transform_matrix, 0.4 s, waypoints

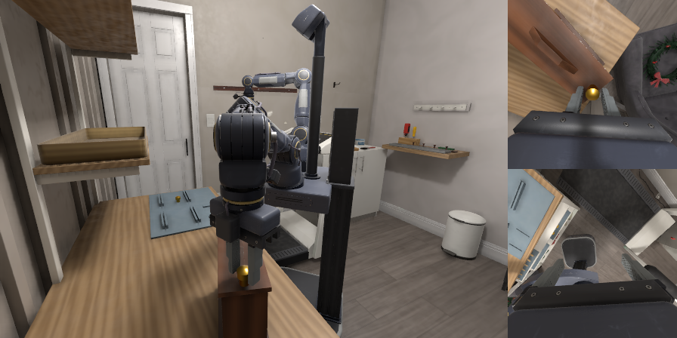R 388 -218 395, 0 0 -100, 0 -100 0, 110. L -27 801 207, 0 0 -100, -95 32 0, 34. Base. Camera -165 1108 471, 35 -90 -25, -93 -36 0
right matrix: 1.000 -0.002 -0.001 0.388 -0.002 -1.000 -0.001 -0.218 -0.001 0.001 -1.000 0.395; gripper: 0.110
left matrix: -0.316 -0.949 0.002 -0.027 -0.949 0.316 0.001 0.801 -0.001 -0.002 -1.000 0.207; gripper: 0.034
base: 0.000 0.000 0.000

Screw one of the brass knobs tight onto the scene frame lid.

right matrix: 1.000 -0.001 0.000 0.388 -0.001 -1.000 0.000 -0.218 0.000 0.000 -1.000 0.395
left matrix: -0.297 -0.955 0.002 -0.027 -0.955 0.297 0.001 0.801 -0.001 -0.002 -1.000 0.208; gripper: 0.000
